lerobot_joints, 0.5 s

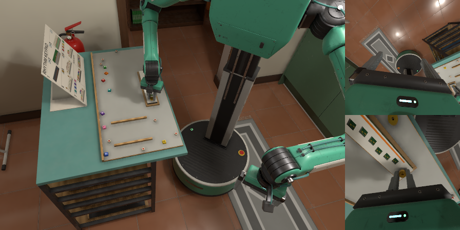R joints -32 49 -17 118 -151 69 21, 247 -379 53, 0 0 -100, -23 97 0, 20. L joints 57 41 -61 93 66 -95 44, 629 246 303, 0 0 -100, 0 -100 0, 110. Torso joints 889. Base. Camera 1039 115 1063, -57 -26 -78, -48 87 6
{"right_j1.pos": -31.7, "right_j2.pos": 49.5, "right_j3.pos": -17.0, "right_j4.pos": 117.8, "right_j5.pos": -150.9, "right_j6.pos": 69.0, "right_j7.pos": 21.1, "right_grip.pos": 18, "left_j1.pos": 56.6, "left_j2.pos": 41.3, "left_j3.pos": -61.3, "left_j4.pos": 92.8, "left_j5.pos": 65.6, "left_j6.pos": -95.2, "left_j7.pos": 43.8, "left_grip.pos": 100, "t1.pos": 888.8, "forward.pos": 0.0, "left.pos": 0.0, "turn_left.pos": 0.0}

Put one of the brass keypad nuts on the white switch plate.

{"right_j1.pos": -35.3, "right_j2.pos": 28.5, "right_j3.pos": -0.1, "right_j4.pos": 117.6, "right_j5.pos": -157.8, "right_j6.pos": 78.7, "right_j7.pos": 63.6, "right_grip.pos": 10, "left_j1.pos": 56.7, "left_j2.pos": 41.2, "left_j3.pos": -61.4, "left_j4.pos": 92.6, "left_j5.pos": 65.6, "left_j6.pos": -95.3, "left_j7.pos": 43.8, "left_grip.pos": 100, "t1.pos": 888.8, "forward.pos": 0.0, "left.pos": 0.0, "turn_left.pos": 0.0}
